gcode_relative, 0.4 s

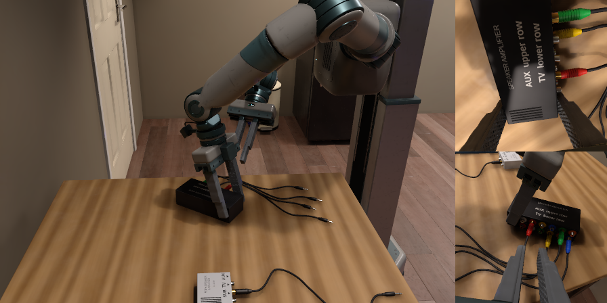R 470 359 82, 37 67 -64, 87 -49 0, 19. L 509 510 32, -23 19 -95, -62 -78 -1, 70. Camera 632 1384 632, -11 -88 -46, -99 13 0

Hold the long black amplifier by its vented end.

T2 G91 G1 X-15.1 Y-18.6 Z-0.8 A0.3 B0.0 C6.8 S59.7
